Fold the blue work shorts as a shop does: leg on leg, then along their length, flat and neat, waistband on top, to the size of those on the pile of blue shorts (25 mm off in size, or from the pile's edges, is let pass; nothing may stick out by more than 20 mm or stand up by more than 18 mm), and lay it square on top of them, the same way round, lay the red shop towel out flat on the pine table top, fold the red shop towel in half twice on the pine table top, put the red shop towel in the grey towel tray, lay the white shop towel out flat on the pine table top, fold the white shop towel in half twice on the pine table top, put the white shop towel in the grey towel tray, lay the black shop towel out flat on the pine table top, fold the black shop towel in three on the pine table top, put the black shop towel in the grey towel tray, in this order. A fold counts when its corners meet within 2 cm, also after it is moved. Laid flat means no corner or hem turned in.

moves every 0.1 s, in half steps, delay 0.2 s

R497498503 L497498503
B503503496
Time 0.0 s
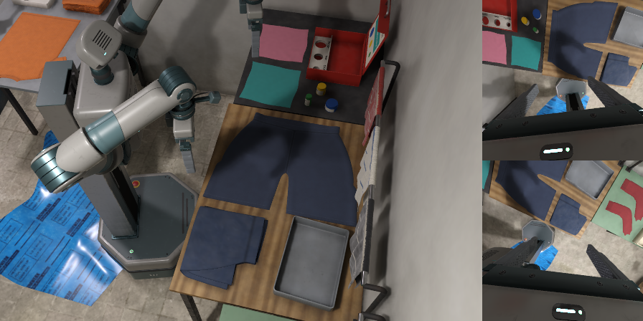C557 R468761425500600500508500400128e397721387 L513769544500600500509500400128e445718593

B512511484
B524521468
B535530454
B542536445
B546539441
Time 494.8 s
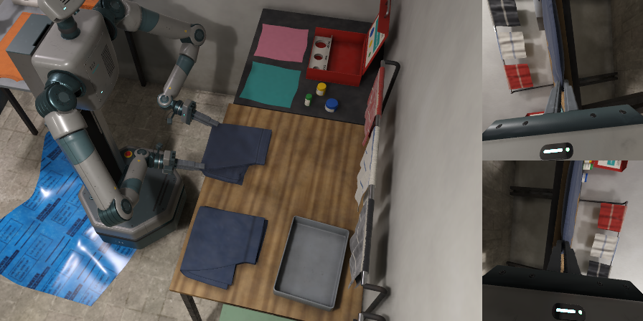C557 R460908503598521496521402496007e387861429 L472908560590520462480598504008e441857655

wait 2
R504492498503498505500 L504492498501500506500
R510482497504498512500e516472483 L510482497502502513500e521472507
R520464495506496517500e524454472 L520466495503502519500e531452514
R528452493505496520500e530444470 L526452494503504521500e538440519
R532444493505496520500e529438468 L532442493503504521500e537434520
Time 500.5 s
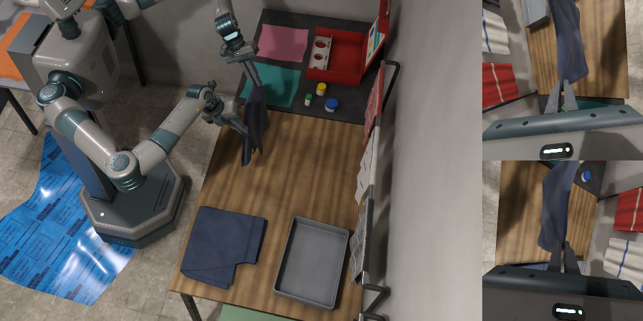C557 R505829494552585510585450482007e417780420 L517830550543585469416550519007e465771653

hold
hold
hold
hold
hold
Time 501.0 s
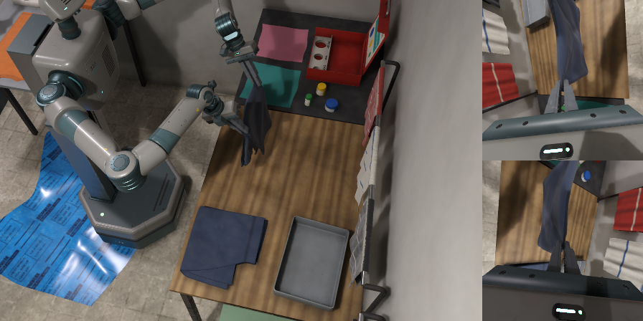C557 R505829494552585510585450482007e417780420 L517830550543585469416550519007e465771653

hold
hold
hold
hold
hold
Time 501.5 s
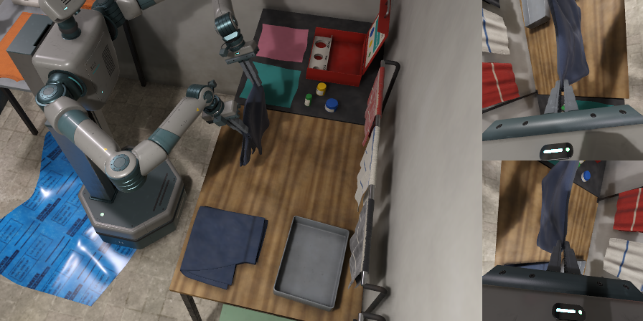C557 R505829494552585510585450482007e417780420 L517830550543585469416550519007e465771653

hold
hold
hold
hold
hold
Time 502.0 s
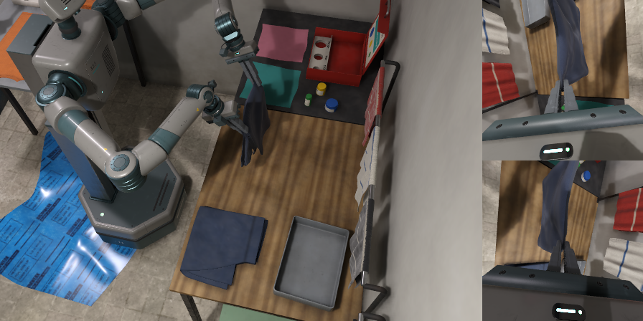C557 R505829494552585510585450482007e417780420 L517830550543585469416550519007e465771653

hold
B500498500
B501492500
B502482500
B503472500
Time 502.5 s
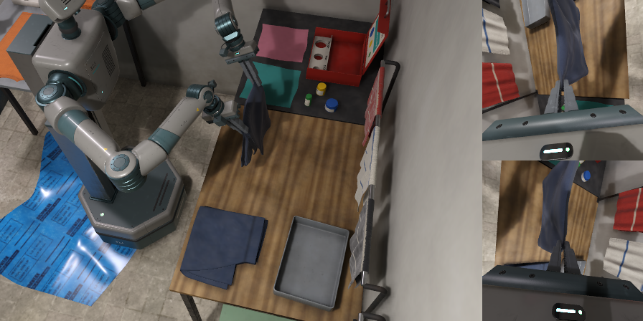C557 R505829493552585510585450482007e416780419 L517830550543585469416550519007e465771652

B503463500
L496496491 B504455500
B505447500
B505441500
B506436499
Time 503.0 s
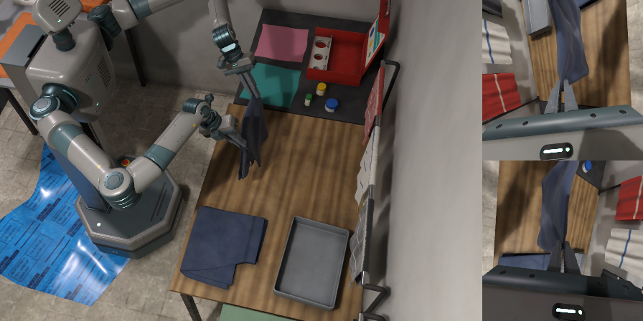C557 R502829473552585510585450482007e414780399 L515830529543585469416550519007e463771632

B506432499
B507429500
B506428500
B507427500
B506428499
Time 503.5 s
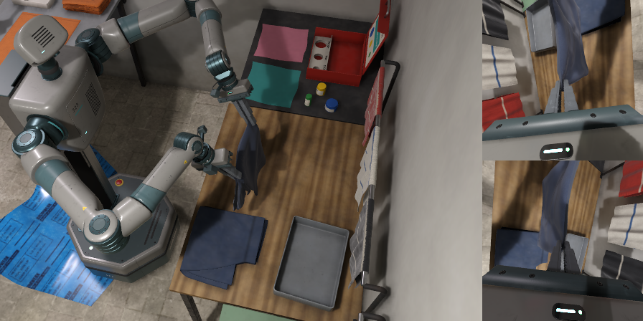C557 R498829437552585510585450482007e410780364 L511830494543585469416550519007e458771597

B507431500
B506435500
B506440500
B505445499
B504453499
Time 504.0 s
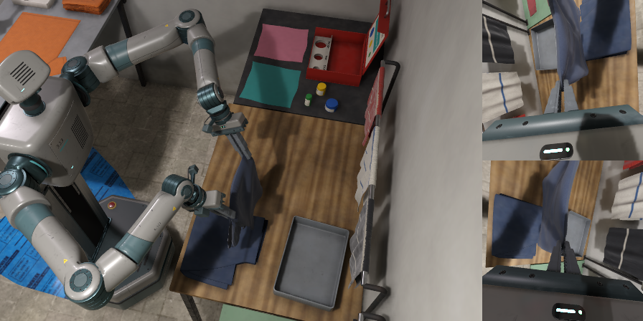C557 R494830402553584510585450482007e405780329 L506830458543585469416550519007e454771562

B503461500
B503470500
B502479500
B501488500
hold
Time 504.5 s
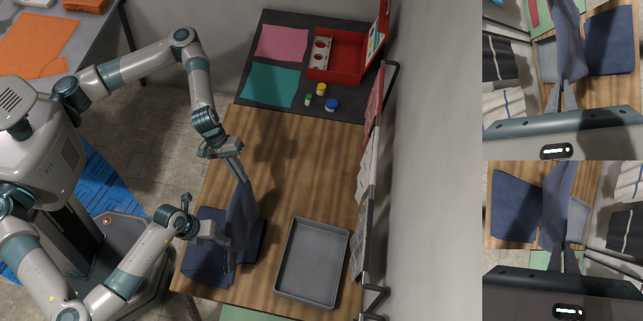C557 R491829383553584510584450482007e403779310 L504829439543585469416550519007e452771543

hold
hold
hold
hold
hold
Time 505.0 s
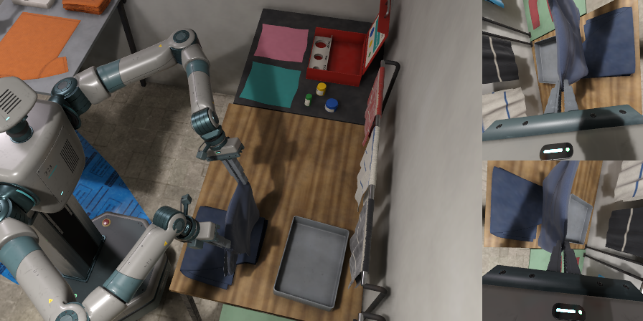C557 R491829383553585510584450482007e403780309 L504830439543585469416550519007e452771542

hold
hold
hold
hold
hold
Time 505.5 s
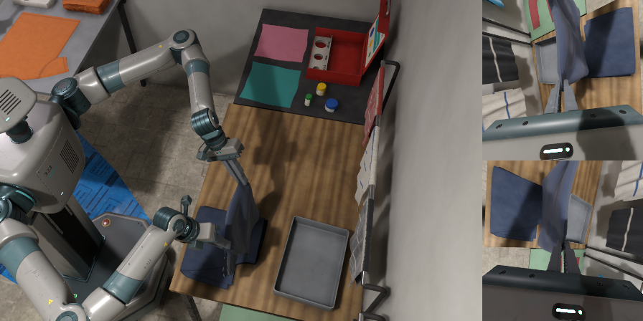C557 R491829382553585510584450482007e403780309 L504830439543585469416550519007e452771542

R506498499 L506498499
R516498496 L517498498
R531498496 L531498496
R541498493501500502500 L541498493501500502500
R547498492 L546500493
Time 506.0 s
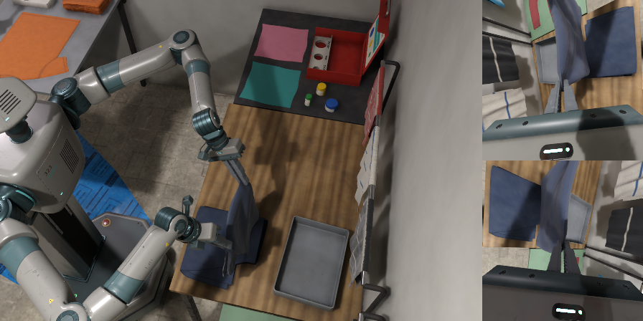C557 R495830382552585510585450482007e404780310 L507830438543585469416550519007e452771541

R548500489501500502500 L547500492
R548500489 L547500492501498502500
R548502489 L548500494
R548502489501502502500 L547500492
R547504492 L547504492499500503500
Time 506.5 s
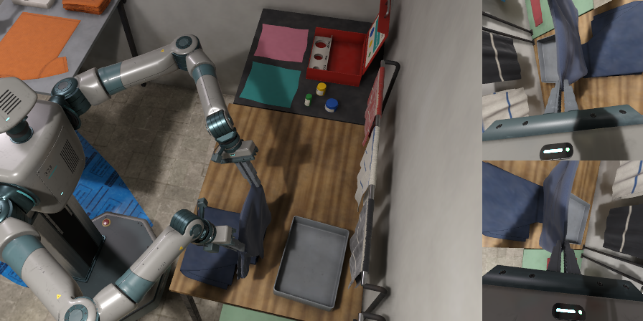C557 R504830380551585510585451482007e408781314 L517830437542586470415548519007e455773536

R547506492501500502500 L547506492e513508462
R547508490499500503500 L547508492
R547514490 L545512491
R544518489 L543518492500498500500
R538526492e523516529 L538526490
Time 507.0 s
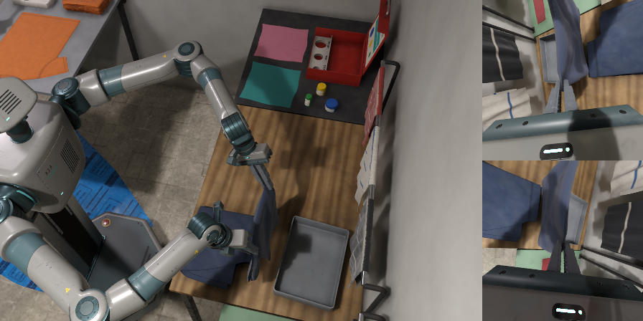C557 R515832378549587511587453481007e413782320 L527832435540586470414547519007e457774529

R534532492e519518524 L534532492
R524538495501500497500e512520516 L524538495
R513542496500500496500e509526509 L514542497500500496500
R499544498499500494500 L501544502499500494500
R487544502498500492500 L487544502498500492500
